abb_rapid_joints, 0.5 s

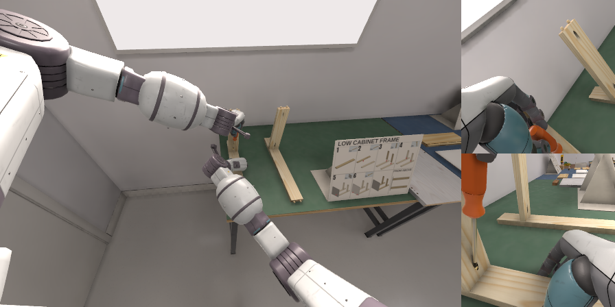R joints 32 0 -39 84 -33 -94 125, 723 -4 820, 53 9 -84, 15 -99 -1, 34, tips 22 21 153, 22 94 155, 9 56 79. L joints 112 26 -127 103 -154 50 -86, 771 5 1028, 33 6 -94, -89 33 -30, 11, tips 25 -43 152, 35 -78 155, 8 -69 152. Torso joints 556. Base. Head 2 46. Camera 124 5 1538, 70 2 -72, 4 -100 0
T_ROB_R: MoveAbsJ [32.5,-0.4,-38.7,84.0,-33.2,-94.3,125.0], vmax, fine, tool0;
T_ROB_R: g_MoveTo 34.0;
T_ROB_R: Set_thumb [22.1,20.5,153.1];
T_ROB_R: Set_index [22.1,94.3,154.7];
T_ROB_R: Set_middle [8.7,55.5,78.9];
T_ROB_L: MoveAbsJ [111.9,25.9,-126.6,102.9,-154.5,50.0,-85.8], vmax, fine, tool0;
T_ROB_L: g_MoveTo 10.7;
T_ROB_L: Set_thumb [25.3,-42.7,152.2];
T_ROB_L: Set_index [34.8,-78.2,154.9];
T_ROB_L: Set_middle [8.3,-69.3,152.4];
Set_torso [556.3];
Set_base [0.0,0.0,0.0];
Set_head [2.1,45.9];

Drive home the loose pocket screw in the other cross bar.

T_ROB_R: MoveAbsJ [32.5,-0.3,-38.6,84.2,-33.1,-94.3,124.9], vmax, fine, tool0;
T_ROB_R: g_MoveTo 18.9;
T_ROB_R: Set_thumb [23.8,49.4,146.9];
T_ROB_R: Set_index [25.9,65.0,148.3];
T_ROB_R: Set_middle [8.7,55.6,78.9];
T_ROB_L: MoveAbsJ [108.7,25.4,-122.9,103.6,-153.5,61.9,-76.4], vmax, fine, tool0;
T_ROB_L: g_MoveTo 0.0;
T_ROB_L: Set_thumb [23.0,-67.6,142.2];
T_ROB_L: Set_index [31.5,-60.5,149.0];
T_ROB_L: Set_middle [7.5,-60.1,148.1];
Set_base [0.0,-0.1,0.0];
